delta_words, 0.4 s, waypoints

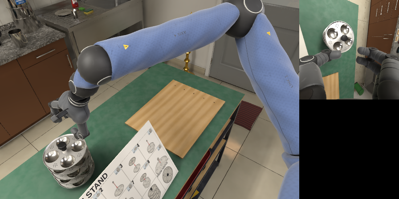R -316 559 485, -49 85 19, -65 -50 57, 40, tips 0 -32 158, 15 31 160, -15 31 160. Base. Camera 894, -3 68 74, 100 4 0

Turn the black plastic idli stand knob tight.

R left 1 down 1 tipaway 0 close 1t500500501i500500499m500500500 B500501500
